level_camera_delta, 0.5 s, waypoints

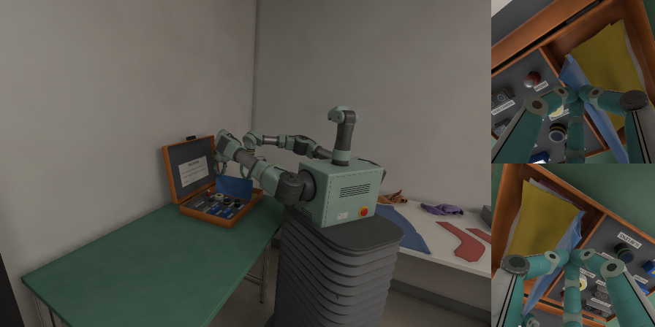R 23 457 1241, -6 100 3, -44 0 -90, 0, tips 0 -14 145, 6 1 147, -4 1 147. L -139 465 1319, -9 99 5, 44 0 90, 2, tips 0 16 144, 4 1 147, -6 1 147. Base. Camera 622, 1 28 96, 100 -4 0

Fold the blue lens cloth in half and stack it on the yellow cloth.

R504500506500499500510t500511495i478490485m520490486 L503501505500499500513t500490495i479509484m522508485 B500500500
